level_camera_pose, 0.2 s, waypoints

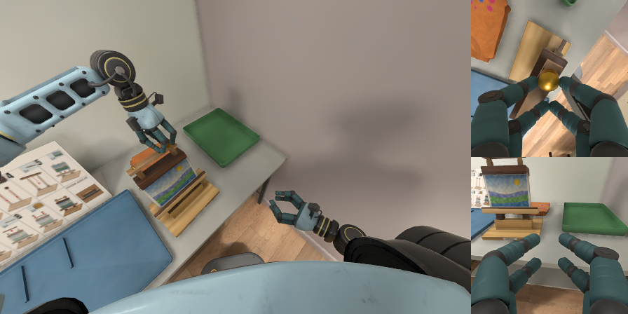R 141 531 199, -78 21 59, 61 0 80, 22, tips 19 -19 131, 19 19 131, -19 19 131, -19 -19 131. L -225 374 320, 16 98 -13, 96 -18 -23, 23, tips 19 19 130, 19 -21 131, -19 -7 131, -19 6 131. Base. Camera 697, 0 81 59, 100 0 0
R535633300422521559561500580022t500500500i500500500m500500500r500500500 L444594330516598487596482477023t500500500i500500500m500500500r500500500 B500500500

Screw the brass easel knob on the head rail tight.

Ri500500501m500501499r500501500 L444593330516598487596481478039t500510500i500490500m500485500r500516500 B500500501
